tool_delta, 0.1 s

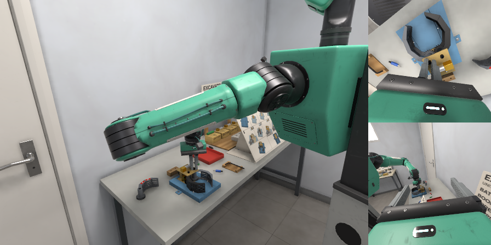R 370 111 1192, -87 7 -48, -48 -5 87, 110. L 24 462 801, 2 100 1, -100 2 -10, 9. Base. Camera 546, -1 30 95, 100 5 0

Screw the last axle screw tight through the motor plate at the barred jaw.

R500500500 L501500501500500500515 B500500500
